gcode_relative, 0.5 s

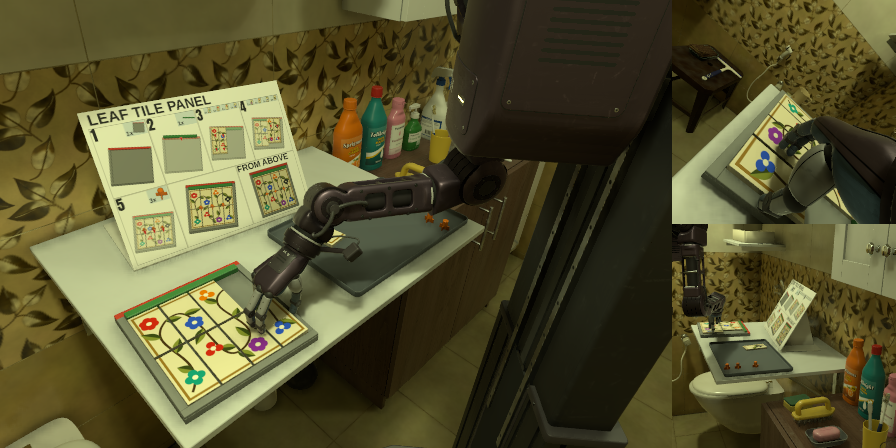R 333 -33 33, 6 6 -100, 69 72 8, 55, tips 12 5 105, 20 73 105, 5 73 106, -8 34 53, -18 33 49. Base. Camera 229 502 577, 3 -83 -55, -100 -7 5

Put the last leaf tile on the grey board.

G91 G1 X-0.1 Y0.4 Z1.2 A0.0 B0.0 C0.0 S55.7
M100 (thumb) 0.3 -1.2 0.0
M100 (ring) 0.0 -0.1 2.2
M100 (little) 0.6 -0.3 1.2
